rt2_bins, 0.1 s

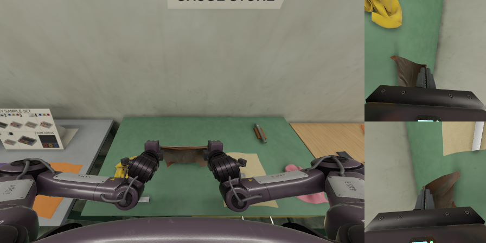R 420 -130 1134, 72 0 -69, -69 2 -72, 2. L 421 117 1134, 73 -2 -69, 69 -1 73, 2. Base. Head 0 49. Camera 134 0 1652, 66 0 -75, 0 -100 0

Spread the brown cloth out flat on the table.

0 130 128 125 129 128 128 255 130 128 125 128 128 128 255 128 128 128 128 128
